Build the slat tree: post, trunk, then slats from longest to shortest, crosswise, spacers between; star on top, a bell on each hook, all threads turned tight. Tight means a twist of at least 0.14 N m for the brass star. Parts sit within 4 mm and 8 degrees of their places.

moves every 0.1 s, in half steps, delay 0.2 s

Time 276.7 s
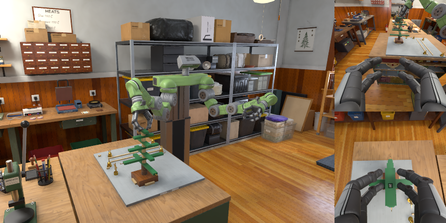C515 R469602550525587457414500449034t518475647i518525647m482525647r482475647e478586639 L638607621422539451446500584038t518527647i518473647m482473647r482527647e637612704

hold
hold
R498478511t500499500i500501500m500501500r500499500
R491456518
R487436525
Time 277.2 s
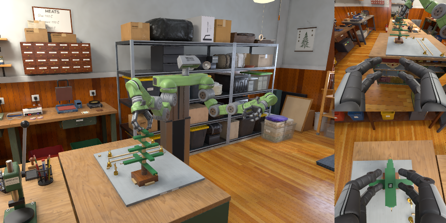C515 R469601550525587458414500449036t518474646i518526646m482526647r482474646e478585639 L638607621422539451446500584038t518527647i518473647m482473647r482527647e637612704

R484430529t500503500i500497500m500497500r500503500
R477442531495494504500t500508500i500492500m500491500r500508500
R465468533488488508500t500501500i500498500m500497500r500503500
R445506538479480513500t500506498i500491497m500491497r500509497
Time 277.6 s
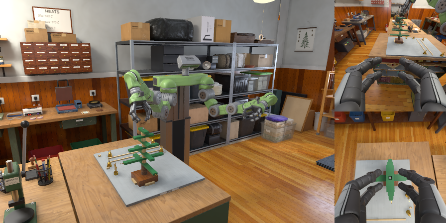C515 R465588555525586457415498447031t518477646i518524647m482524647r482476647e476575642 L638607622422539451447500584038t518527647i518473647m482473647r482527647e637612704

R431536540476474517500t500504500i500496500m500496500r500503500
R427562535484478516500t500504501r500504501
R433574527496488514500t500502501i500498501m500498501
R444584517510500511500t500503499i500495499m500495499r500505499
